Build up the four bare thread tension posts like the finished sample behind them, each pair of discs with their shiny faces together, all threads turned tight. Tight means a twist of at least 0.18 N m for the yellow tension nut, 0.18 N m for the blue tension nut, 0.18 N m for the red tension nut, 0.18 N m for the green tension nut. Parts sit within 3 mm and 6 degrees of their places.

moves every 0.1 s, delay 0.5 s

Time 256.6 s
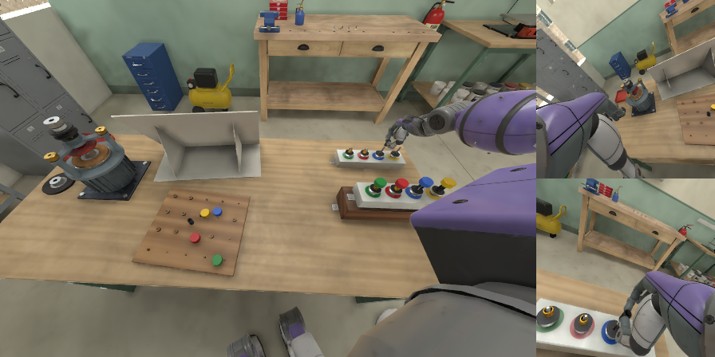C553 R610613375484599505531500595003t518533607i519557609m507544564r490542558e610532283 L382533252500600500540500408096t515512623i521394624m504394625r488393622e397504158 E476553

R499503500
R500503500
R500503500
R500503500
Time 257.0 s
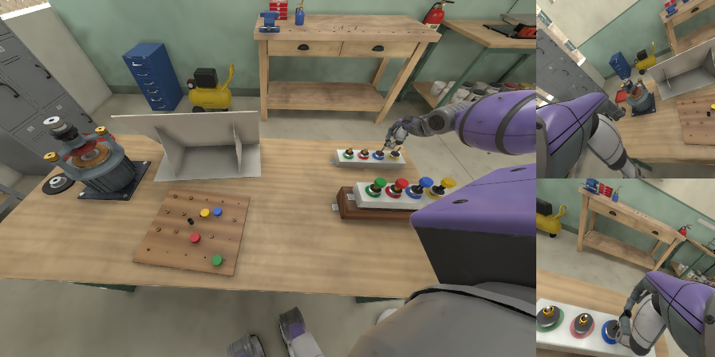C553 R609613375484599505531500595003t518533607i519557609m507544564r490542558e610532283 L382533252500600500540500408096t515512623i521394624m504394625r488393622e397504158 E476553

R500503500
R500504500
R500505500
R501505500
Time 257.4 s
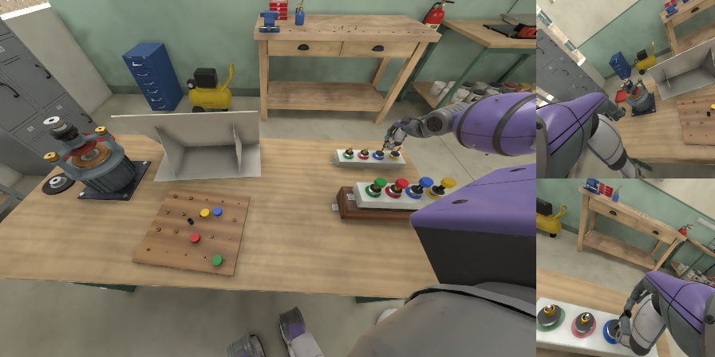C553 R609615375484599505531500595003t518533607i519557609m507544564r490542558e610533283 L382533252500600500540500408096t515512623i521394624m504394625r488393622e397504158 E476553

R501506500
R500506500
R499506500
R500505500
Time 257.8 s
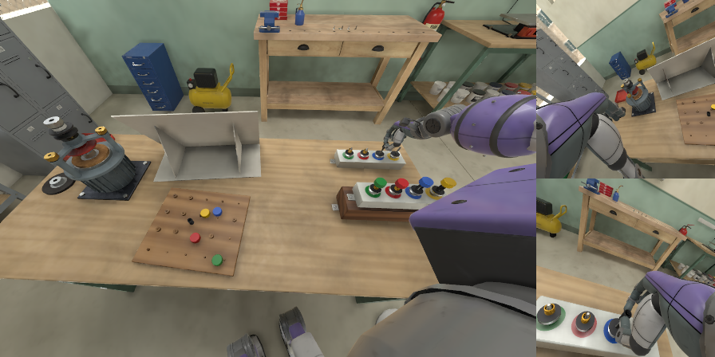C553 R609616375484599505531500595003t518533607i519557609m507544564r490542558e610533283 L382533252500600500540500408096t515512623i521394624m504394625r488393622e397504158 E476553

R500505500
R500505500
R500506500
R500506500
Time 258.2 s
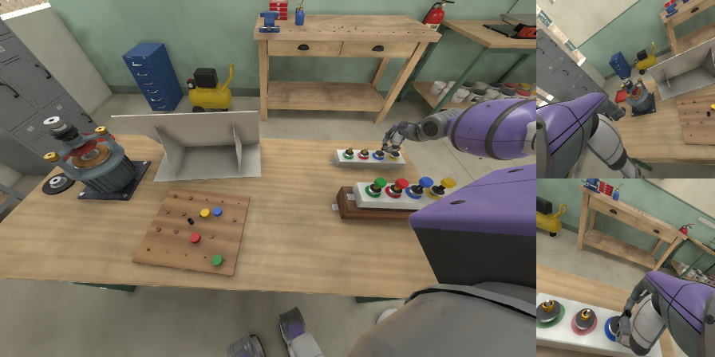C553 R609619375484599505531500595003t518533607i519557609m507544564r490542558e609535284 L382533252500600500540500408096t515512623i521394624m504394625r488393622e397504158 E476553

R500505500t499502498r500500499
R500503500
R500502500
hold
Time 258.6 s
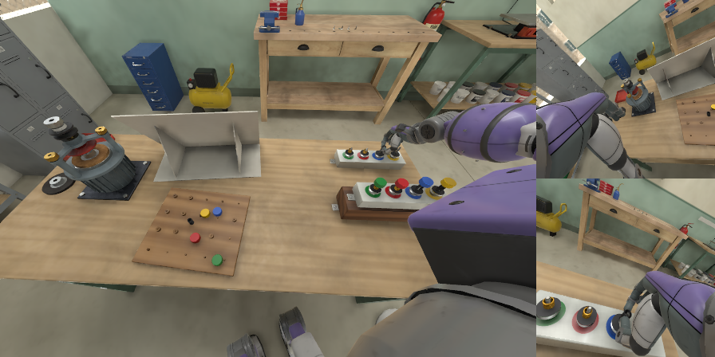C553 R609621375484599505531500595003t518533607i519557609m507544564r490542558e609536284 L382533252500600500540500408096t515512623i521394624m504394625r488393622e397504158 E476553

hold
hold
Rt500501499i500497498
Rt501500500i500499500
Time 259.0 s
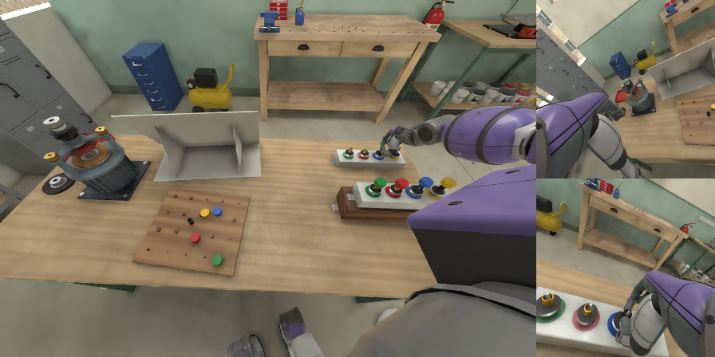C553 R609623375484599505531500595003t518533606i519557609m507544564r490542557e608538285 L382533252500600500540500408096t515512623i521394624m504394625r488393622e397504158 E476553

Rt500499500i500501500
Rt500498500i500502500
Rt499497500i500502499
Rt500496501i500503500
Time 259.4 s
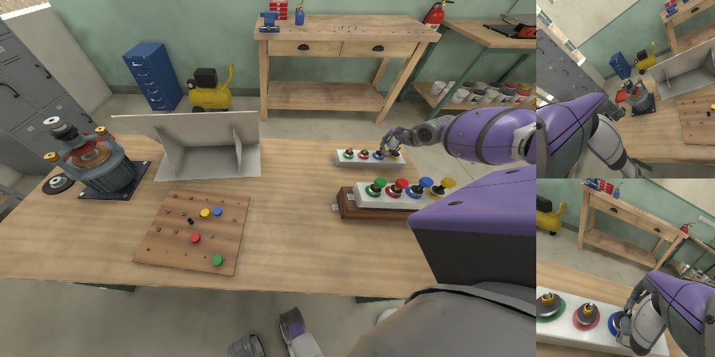C553 R609623375484599505531500595003t517533606i519557609m507544564r490542557e608538285 L382533252500600500540500408096t515512623i521394624m504394625r488393622e397504158 E476553

Rt499492500i499509499m500499504r500499503
Rt500495500m500500506r500499505
Rt500498499m500499507r500498506
Rm500500506r500499505
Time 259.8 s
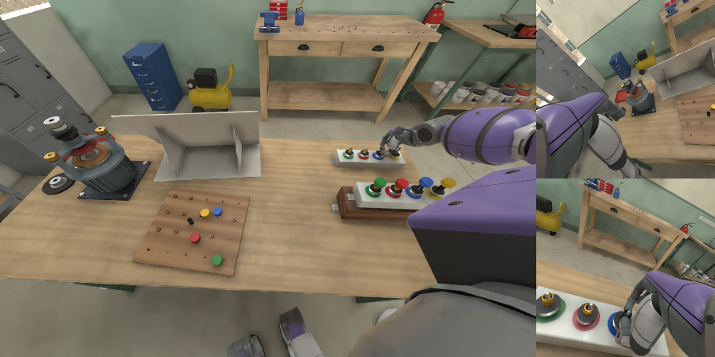C553 R609623375484599505531500595005t518532607i518559609m507544564r490542557e608538285 L382533252500600500540500408096t515512623i521394624m504394625r488393622e397504158 E476553

R500497500r500500504
R500491500
R498483500
R493478499
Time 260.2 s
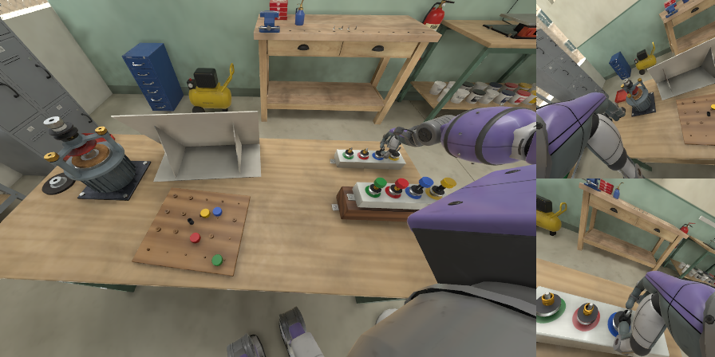C553 R609623375484599505531500595016t517525607i518567608m507544568r490541560e608538285 L382533252500600500540500408096t515512623i521394624m504394625r488393622e397504158 E476553

R484480498
R471488497
R460496496500498500500
R451499494500495500500
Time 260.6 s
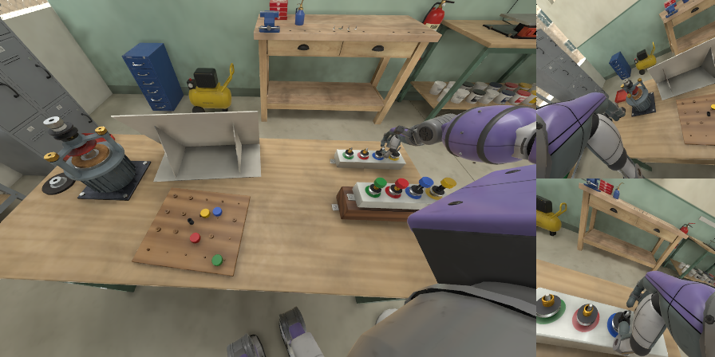C553 R609622375484599505531500595016t517525606i517569608m507543573r490540565e609537284 L382533252500600500540500408096t515512623i521394624m504394625r488393622e397504158 E476553

R447500492500491501500
R445501491499488501500m500500501
R446501490499486500500
R445501488500484500500
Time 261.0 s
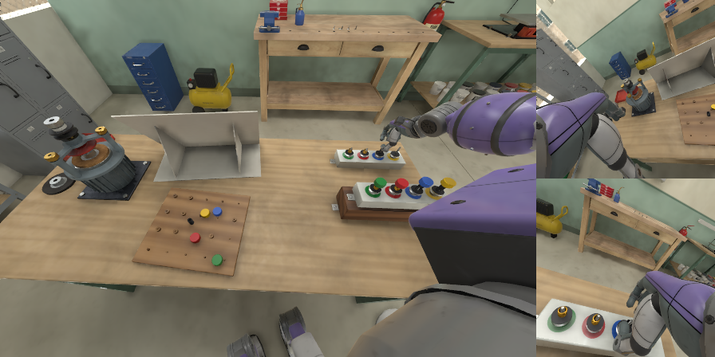C553 R602614374485599505531500595016t517525606i517569608m507544574r490541566e610532283 L382533252500600500540500408096t515512623i521394624m504394625r488393622e397504158 E476553

R446501487500484500500
R446502485500484500500
R448502484500484501500
R448503483500484501500
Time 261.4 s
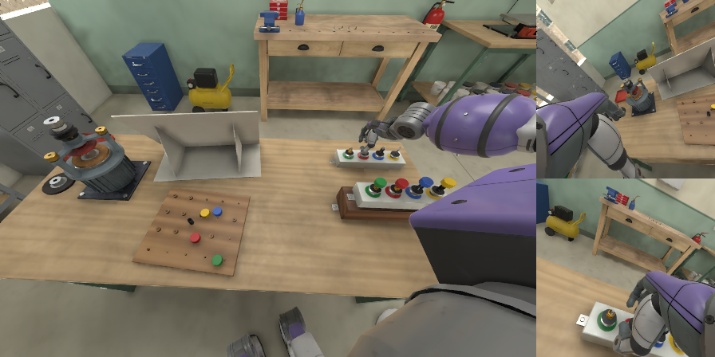C553 R580614371484599503520500598016t517525606i517569608m507543574r490541566e610533284 L382533252500600500540500408096t515512623i521394624m504394625r488393622e397504158 E476553

R448503482500484500500
R450504480500485500500e488514511
R451504479500485500500
R450504478499484501500
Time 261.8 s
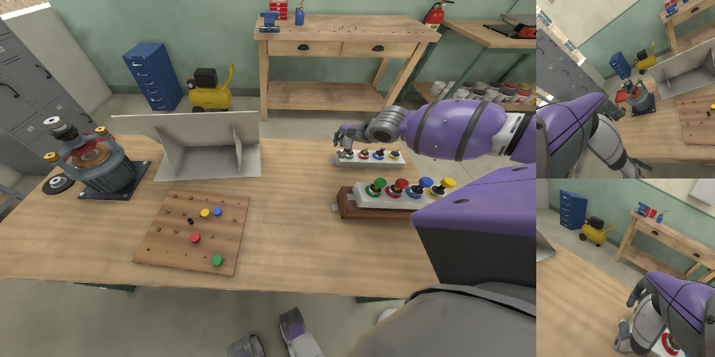C553 R557614366484599500496500600016t517525606i517569608m507544574r490541566e608538286 L382533252500600500540500408096t515512623i521394624m504394625r488393622e397504158 E476553

R451505476499484500500
R452504476500484500500
R451504476500484500500
R451504477500485500500
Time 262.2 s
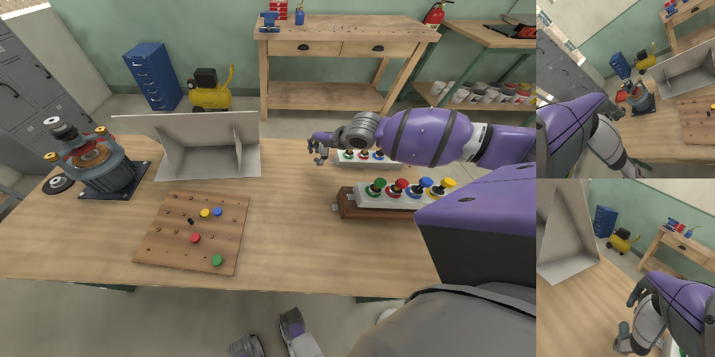C553 R535616358485599496473500596016t517525606i517569608m507544574r490541566e603545290 L382533252500600500540500408096t515512623i521394624m504394625r488393622e397504158 E476553

R451504477500485501500
R450505475500484501500e471516514
R451504476500484500500
R452504477500485500500
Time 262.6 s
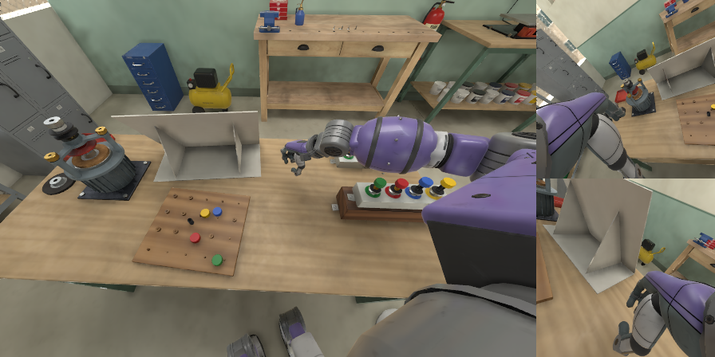C553 R513618348486599492451500587016t517525606i517569608m507544574r490541566e596553295 L382533252500600500540500408096t515512623i521394624m504394625r488393622e397504158 E476553

R451504476499485500500
R451504475500484500500
R450504476500485500500
R451505476500486500500
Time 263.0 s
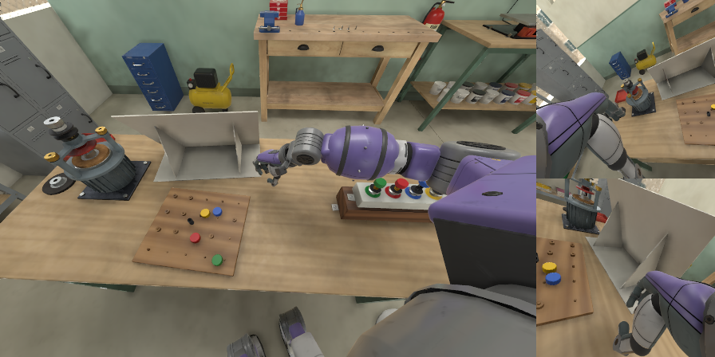C553 R492620338488599489432500573016t517525606i517569608m507544574r490541566e585561301 L382533252500600500540500408096t515512623i521394624m504394625r488393622e397504158 E476553

R451504476500489501500e456508506
R450505475500492501500
R454507478500496500500
R459511479
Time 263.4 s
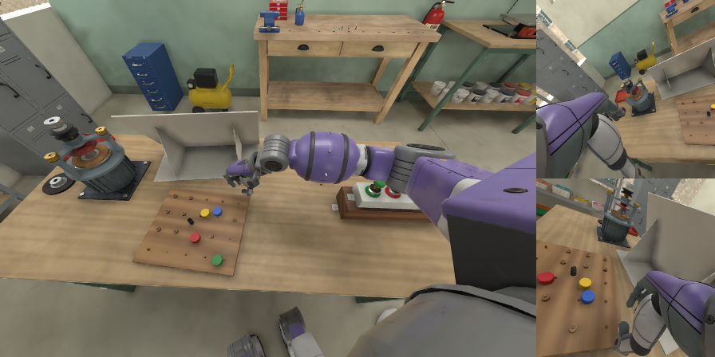C553 R471621328491599486417500555016t517525606i517569608m507544574r490541566e569568306 L382533252500600500540500408096t515512623i521394624m504394625r488393622e397504158 E476553

R470513485
R484514491
R494511497
hold
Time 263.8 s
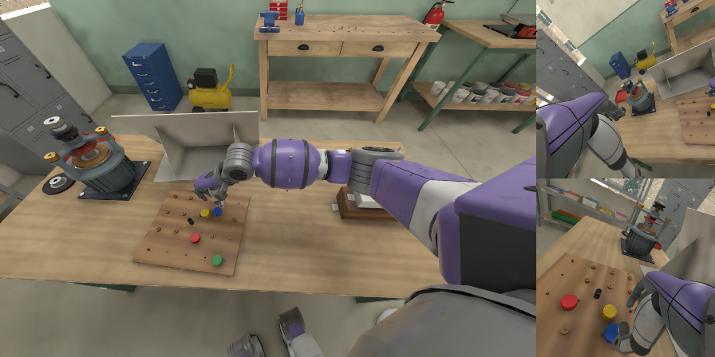C553 R449623318493599485409500541016t517525606i517569608m507544574r490541566e550572308 L382533252500600500540500408096t515512623i521394624m504394625r488393622e397504158 E476553

hold
R500500500
hold
R500501498
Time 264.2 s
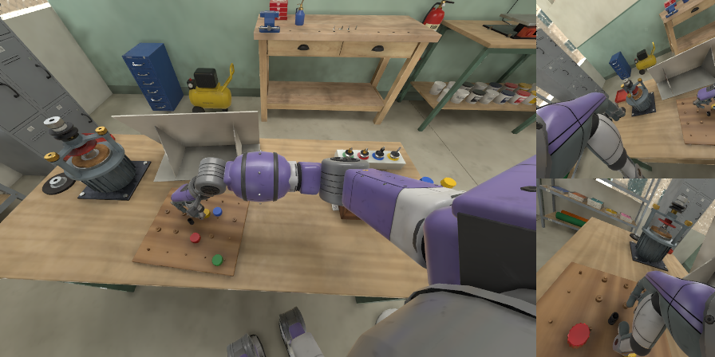C553 R436628311494599484408501539016t517525606i517569608m507544574r490541566e537576305 L382533252500600500540500408096t515512623i521394624m504394625r488393622e397504158 E476553

R499503496
R498505494
R498509493
R498510495
R499510498
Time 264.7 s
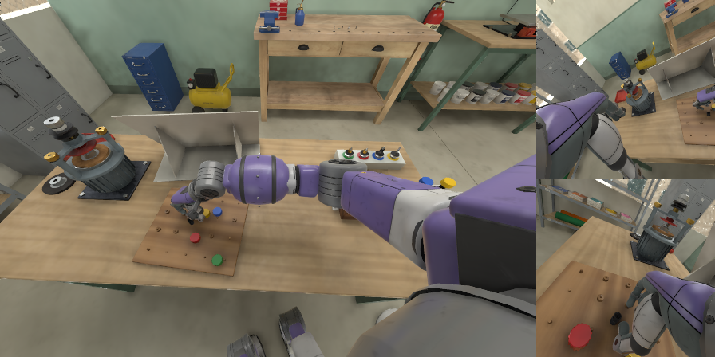C553 R436630311494599485408500540016t517525606i517569608m507544574r490541566e536577305 L382533252500600500540500408096t515512623i521394624m504394625r488393622e397504158 E476553

R500507500
hold
hold
R500500500
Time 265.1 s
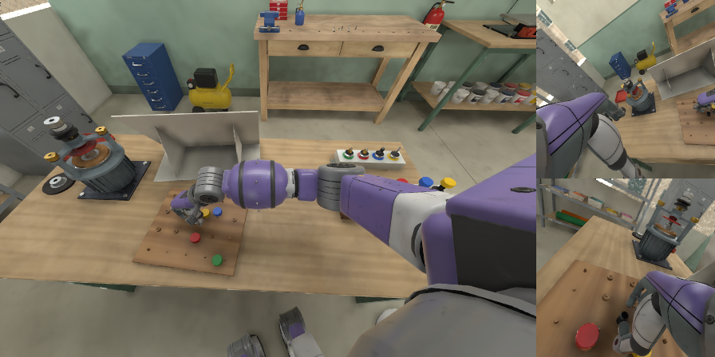C553 R435633308494599485408500540016t517525606i517569608m507544574r490541566e535578303 L382533252500600500540500408096t515512623i521394624m504394625r488393622e397504158 E476553

hold
Rt500505500i500495500
hold
Ri500495500
Ri500495500
Rt500501500i501495500
Rt500502500i501495500
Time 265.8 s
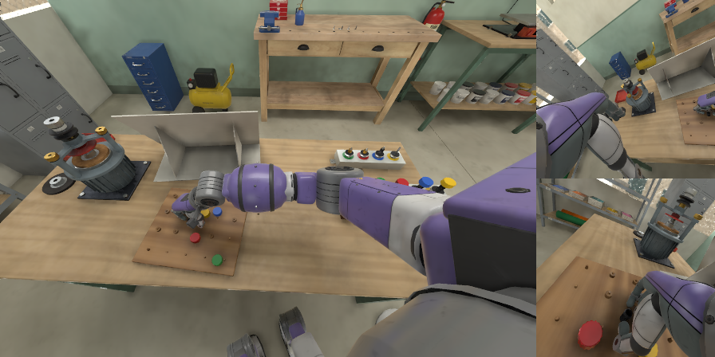C553 R435635308494599485408500540016t517525606i517569608m507544574r490541566e535579302 L382533252500600500540500408096t515512623i521394624m504394625r488393622e397504158 E476553

Rt500503500i501495500
Rt500504500i500495500
Rt500500499i500499499
Rt501502498i501497497m500500497r500500498
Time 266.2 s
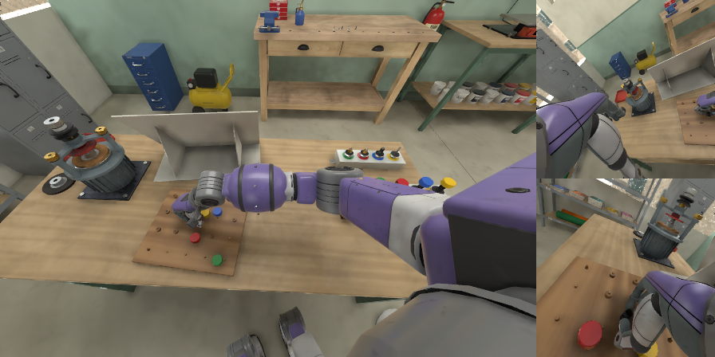C553 R435635308494599485408500540008t517530606i518563608m507544574r490541566e535579302 L382533252500600500540500408096t515512623i521394624m504394625r488393622e397504158 E476553

R500499500t501503498i501497497r500500497
R500496500t501504499i501496499m500500497
R500493500t500503499i500496498m500500497r500500497
R500491500m500500497r500500497
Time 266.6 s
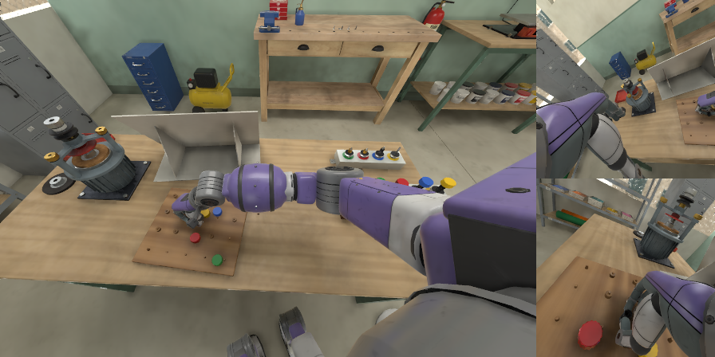C553 R435635308494599485408500540004t517532607i518558609m507544574r490541566e535579302 L382533252500600500540500408096t515512623i521394624m504394625r488393622e397504158 E476553

R500490500m500500497
R500489500m500500497r500500497e501494506
R500488500
R500490500m500500497r500501498
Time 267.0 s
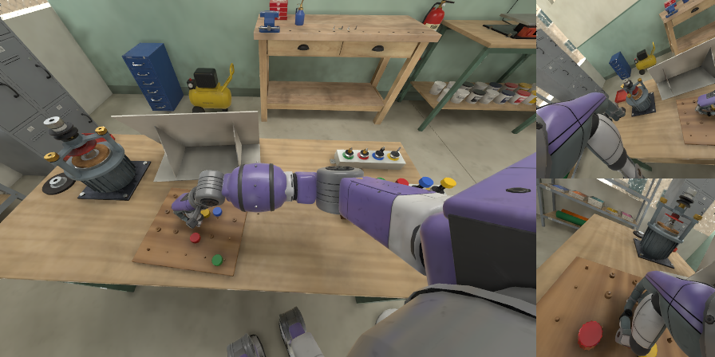C553 R435634308494599485408500540003t518533606i519558608m507544572r490541563e535579302 L382533252500600500540500408096t515512623i521394624m504394625r488393622e397504158 E476553

R500493500
hold
hold
hold
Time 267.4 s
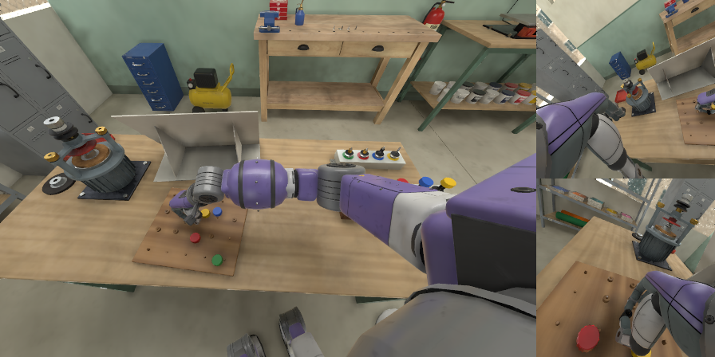C553 R435630308494599485408500540003t518533606i518558608m507544568r490541560e535578304 L382533252500600500540500408096t515512623i521394624m504394625r488393622e397504158 E476553

R502496501
R507491503
R518488510
R530490515
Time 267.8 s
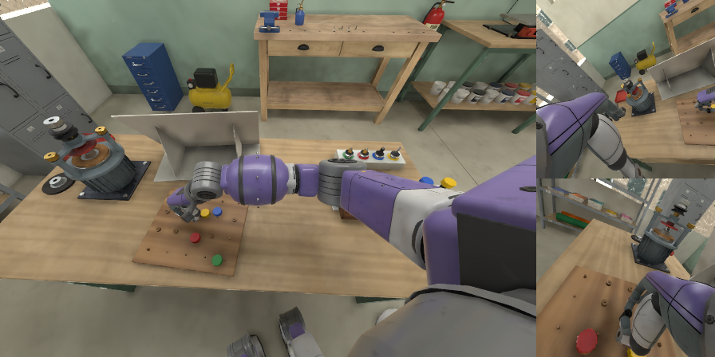C553 R435627308494599485408500540003t518533606i518558608m507544565r490542558e536576305 L382533252500600500540500408096t515512623i521394624m504394625r488393622e397504158 E476553

R539493520500502500500
R545495523500505500500
R547495524500508500500e544489501
R547495524499510500500e543487498
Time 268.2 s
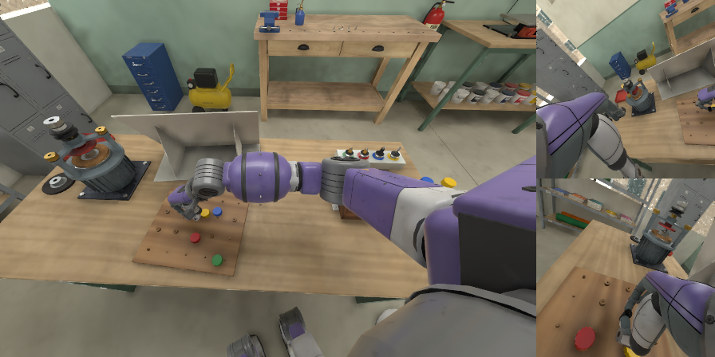C553 R437624309494599485408500540003t518533606i518558608m507544565r490542558e537576306 L382533252500600500540500408096t515512623i521394624m504394625r488393622e397504158 E476553

R546496523499512500500e542488495
R547496524500514500500e541488492
R548496524500514500500
R548495524500514500500
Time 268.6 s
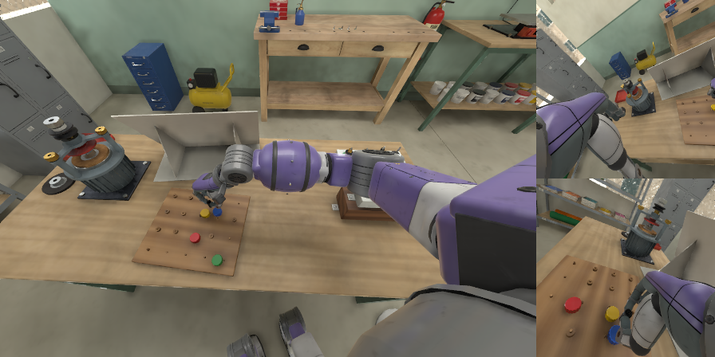C553 R454621318493599486410500544003t518533606i518558608m507544565r490542558e552573308 L382533252500600500540500408096t515512623i521394624m504394625r488393622e397504158 E476553

R547496524500514499500
R546496524500514499500
R547496524500514500500
R548495524500514500500
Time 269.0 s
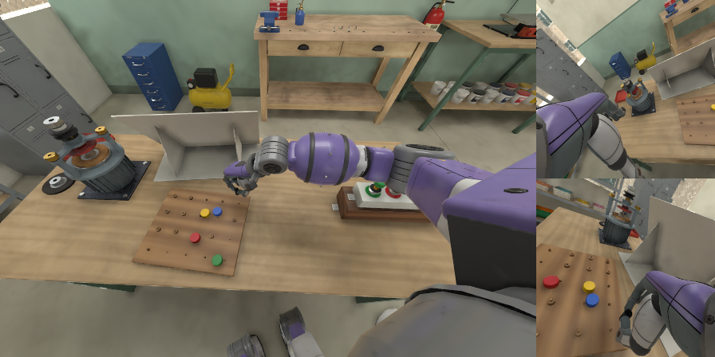C553 R475619328490599487420500560003t518533606i518558608m507544565r490542558e571567305 L382533252500600500540500408096t515512623i521394624m504394625r488393622e397504158 E476553

R547495524500514500500
R547496524500514500500e522477490
R546495524500514500500
R548495524500514499500
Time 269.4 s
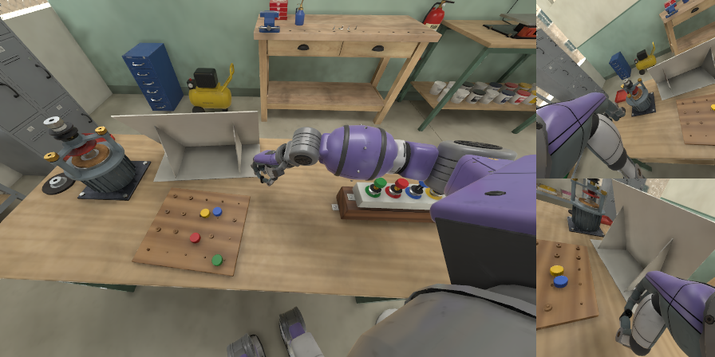C553 R495617338487599489434500576003t518533606i518558608m507544565r490542558e586561300 L382533252500600500540500408096t515512623i521394624m504394625r488393622e397504158 E476553

R548495523500514499500
R548496522500514500500
R548497521500514500500t499502499i501495498m500501500r500501499
R549497520500514500500
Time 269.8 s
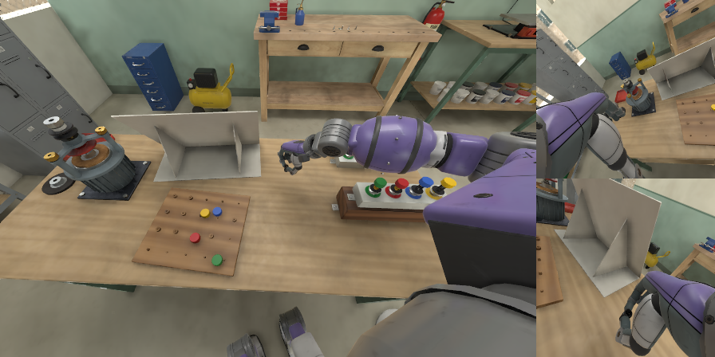C553 R515615348485599492451500587003t518533606i518558608m507544565r490542558e597552295 L382533252500600500540500408096t515512623i521394624m504394625r488393622e397504158 E476553

R550497518500514500500
R549497516500514500500
R550498515500514499500
R552498514501514499500
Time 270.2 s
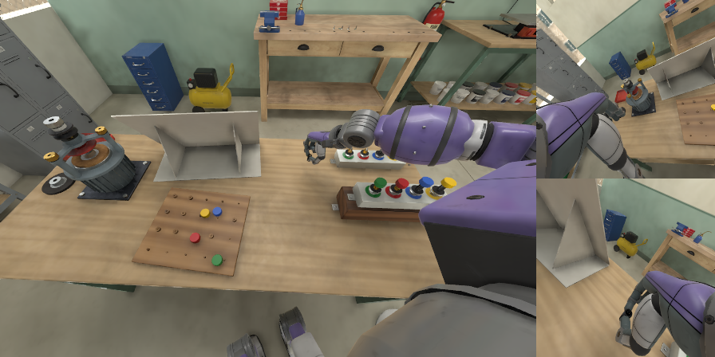C553 R536613358484599495471500596003t518533606i518558608m507544565r490542558e604543290 L382533252500600500540500408096t515512623i521394624m504394625r488393622e397504158 E476553

R551498512500514500500
R552499511500514500500
R553499509500514500500
R552500507500513499500
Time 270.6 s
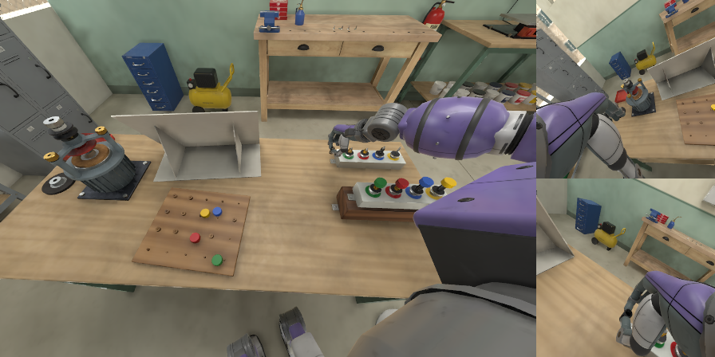C553 R557612365483599498492500600003t517533606i518558608m507545565r490543557e608537286 L382533252500600500540500408096t515512623i521394624m504394625r488393622e397504158 E476553

R552499507500512499500
R552500505500510500500
R552501504500507500500
R552501504500504499500
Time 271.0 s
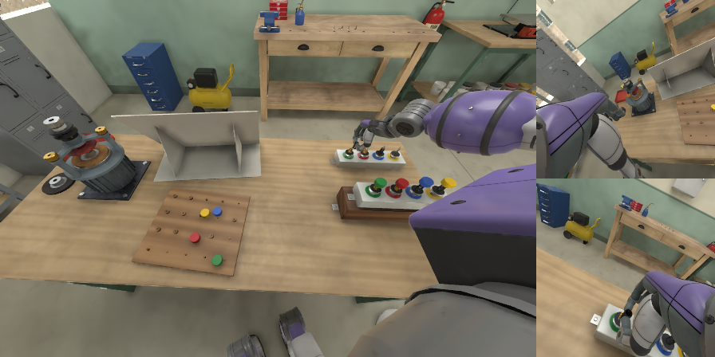C553 R580611370483599502512500599003t517533606i518558608m507545565r490543557e610531283 L382533252500600500540500408096t515512623i521394624m504394625r488393622e397504158 E476553

R547502504500502499500
R541503503
R528506502
R516507501
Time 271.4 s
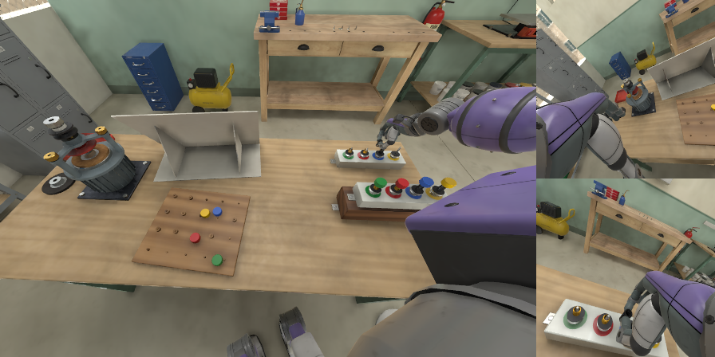C553 R602611373484599504528500596003t517533606i518558608m507545565r490543557e611529281 L382533252500600500540500408096t515512623i521394624m504394625r488393622e397504158 E476553

R506505501
hold
hold
hold
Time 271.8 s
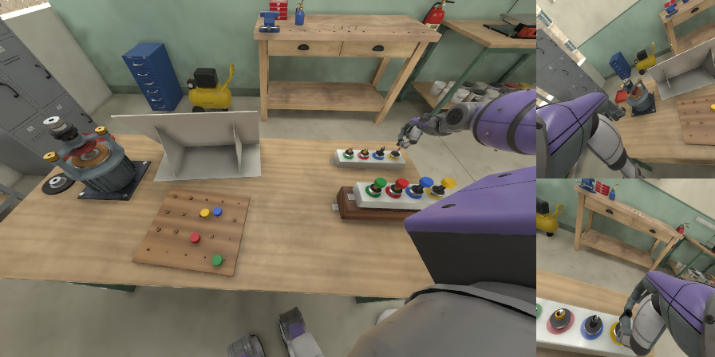C553 R622612374484599505531500595003t517533606i518558608m507545565r490543557e611531282 L382533252500600500540500408096t515512623i521394624m504394625r488393622e397504158 E476553

R499501500
R499502500
R499503500
R500503500
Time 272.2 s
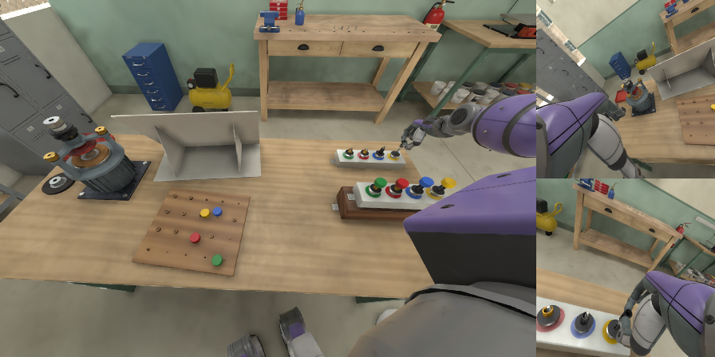C553 R624614374484599505531500595003t517533606i518558608m507545565r490543557e610534283 L382533252500600500540500408096t515512623i521394624m504394625r488393622e397504158 E476553

R500503500
R500503500
R500503500
R500503500
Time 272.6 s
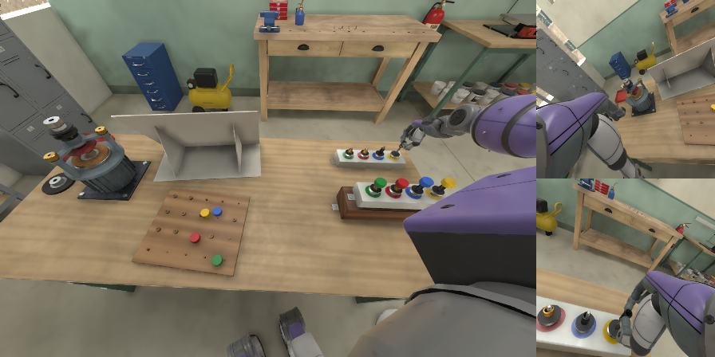C553 R624615374484599505531500595003t517533606i518558608m507545565r490543557e610534283 L382533252500600500540500408096t515512623i521394624m504394625r488393622e397504158 E476553

R500503500
R500504500
R500505500
R500506500
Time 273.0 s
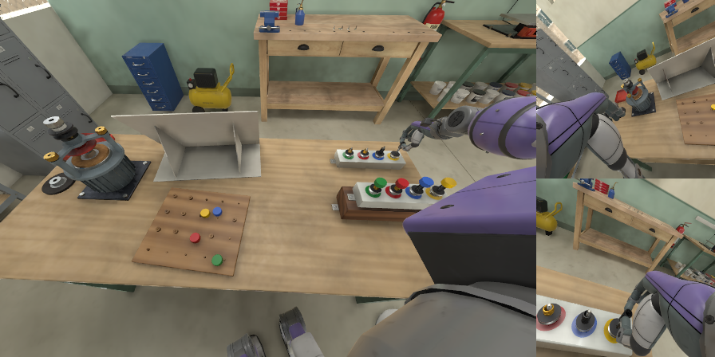C553 R624616374484599505531500595003t517533606i518558608m507545565r490543557e610535284 L382533252500600500540500408096t515512623i521394624m504394625r488393622e397504158 E476553

R500506500
R500506500
R500506500
R500506500
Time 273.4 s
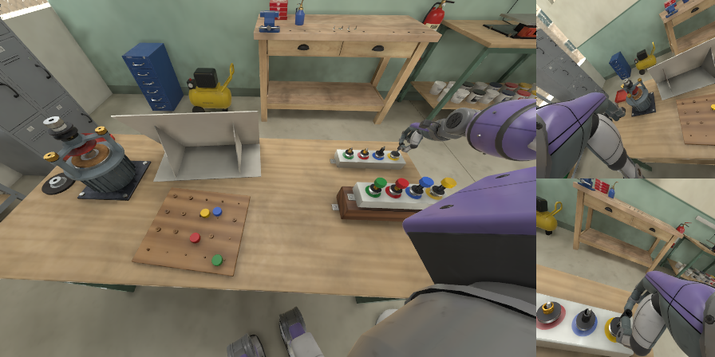C553 R624617374485599505531500595003t517533606i518558608m507545565r490543557e609536284 L382533252500600500540500408096t515512623i521394624m504394625r488393622e397504158 E476553

R500506500
R500506500
R500505500
R500504500
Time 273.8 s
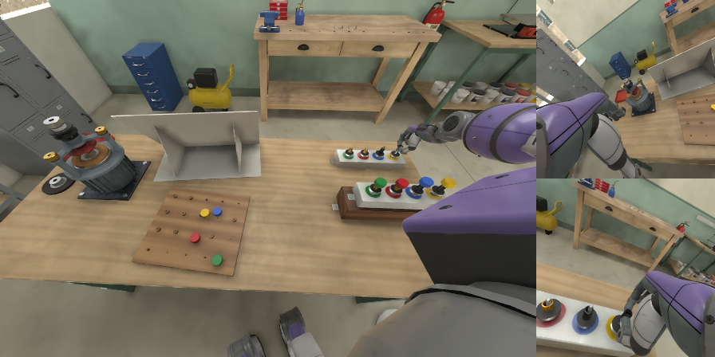C553 R624620374484599505531500595003t517533606i518558608m507545565r490543557e609538285 L382533252500600500540500408096t515512623i521394624m504394625r488393622e397504158 E476553

R500503500
R500502500
R500501500
hold
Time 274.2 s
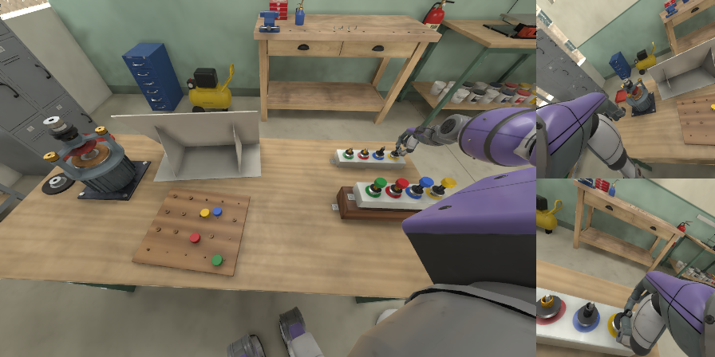C553 R624623374484599505531500595003t517533606i518558608m507545565r490543557e608540285 L382533252500600500540500408096t515512623i521394624m504394625r488393622e397504158 E476553

hold
R500501500
Rt500501499i501496498
Ri500499500
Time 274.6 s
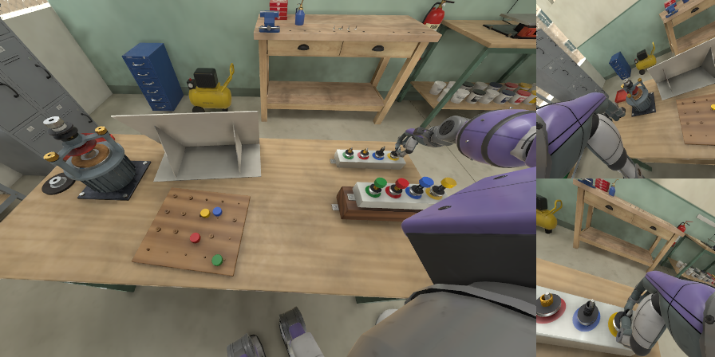C553 R624623374485599505531500595003t517533606i518558608m507545565r490543557e608541285 L382533252500600500540500408096t515512623i521394624m504394625r488393622e397504158 E476553

Rt500499500i500501500
Rt500498500i500501500
Rt500497500i500502499
Rt500497501i500503500
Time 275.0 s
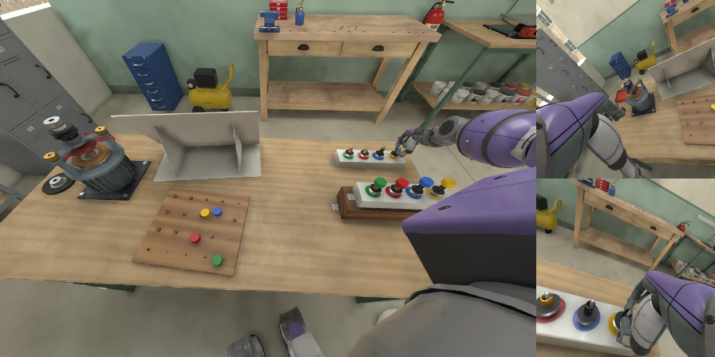C553 R624623374485599505531500595003t517533606i518558608m507545565r490543557e608541285 L382533252500600500540500408096t515512623i521394624m504394625r488393622e397504158 E476553

Rt500494501i499507500m500500501r500499501
Rt500497500i499506500m500499505r500499505
Rm500499507r500498506
Rr500499506
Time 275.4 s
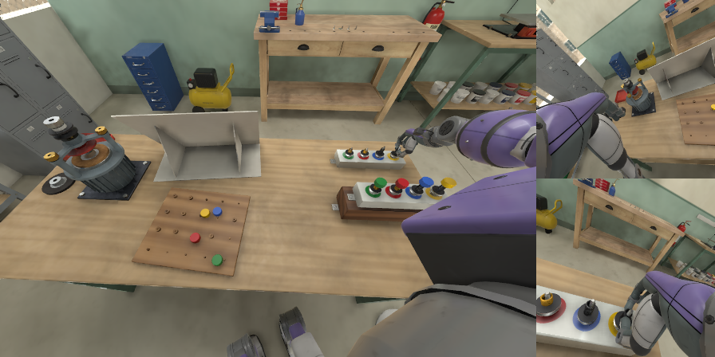C553 R624624374485599505531500595005t517532606i518559608m507545565r490543557e607541285 L382533252500600500540500408096t515512623i521394624m504394625r488393622e397504158 E476553

R500499500m499500504r500499504
R500494500m499500503r500500503
R500487500
R501477500m500500501r500500501
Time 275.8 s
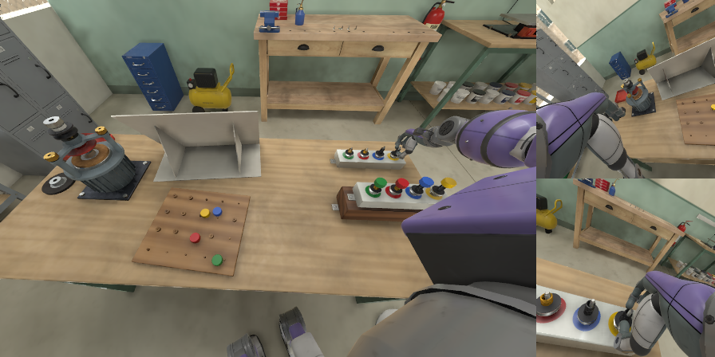C553 R624624374485599505531500595013t517527607i518566608m507544568r490541560e607542285 L382533252500600500540500408096t515512623i521394624m504394625r488393622e397504158 E476553

R500470500
R500474500
R500482500
R500491500
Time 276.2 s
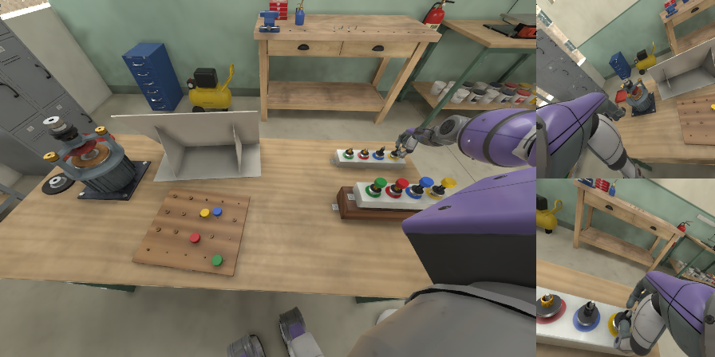C553 R624622374484599505531500595013t517527606i517567608m506543574r490540565e608541285 L382533252500600500540500408096t515512623i521394624m504394625r488393622e397504158 E476553

R500497500
hold
hold
hold
